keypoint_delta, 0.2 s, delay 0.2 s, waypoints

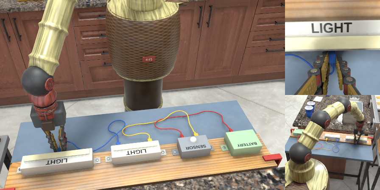R -279 729 592, 1 100 1, -99 1 -17, 13. Base. Camera 777, 0 65 76, 100 0 0

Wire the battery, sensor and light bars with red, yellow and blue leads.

R502499491487500495513500499 B500500500
